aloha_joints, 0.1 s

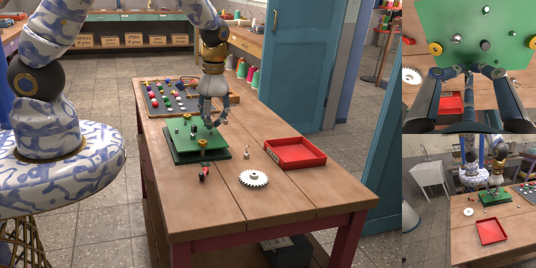R joints 14 27 27 112 -16 44 -33, 477 60 930, 0 1 -100, 57 82 1, 11, tips 0 -15 146, 11 5 146, -11 6 146. Torso joints 544. Base. Camera 219 -740 1300, 25 87 -44, 96 -27 2
[0.245, 0.474, 0.465, 1.960, -0.284, 0.772, -0.585, 0.07, 0.000, -0.015, 0.146, 0.011, 0.005, 0.146, -0.011, 0.006, 0.146, 0.544, 0.000, 0.000, 0.000]

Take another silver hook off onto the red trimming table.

[0.311, 0.425, 0.460, 1.976, -0.246, 0.795, -0.618, 0.00, 0.000, -0.008, 0.143, 0.004, 0.002, 0.142, -0.004, 0.001, 0.142, 0.544, 0.000, 0.000, 0.000]
